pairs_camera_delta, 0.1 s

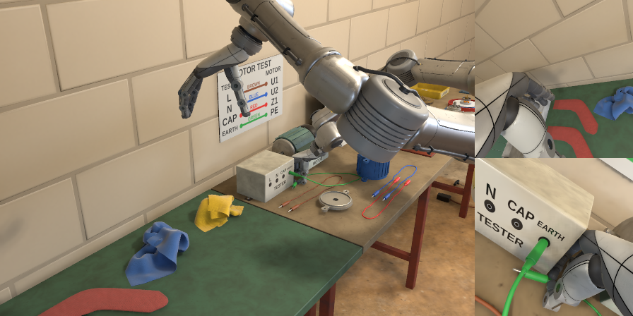R 223 94 1807, -5 95 32, -81 -23 53, 0, tips 19 43 122, 22 59 123, 7 47 77, -11 43 68. L -43 -102 1012, 2 91 41, 100 1 -7, 104, tips 9 10 133, 25 -112 135, 6 -113 135, -11 -113 131. Camera 833, -2 -91 -41

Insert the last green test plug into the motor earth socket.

R: position x=+10 y=+2 z=-6 rotation rx=-0.1 ry=+0.0 rz=-0.1 thumb thumb_x=+1 thumb_y=+13 thumb_z=-5 index index_x=+0 index_y=-13 index_z=-7 middle middle_x=+0 middle_y=+0 middle_z=-3 ring ring_x=+0 ring_y=+0 ring_z=-2 | L: position x=+0 y=+0 z=+1
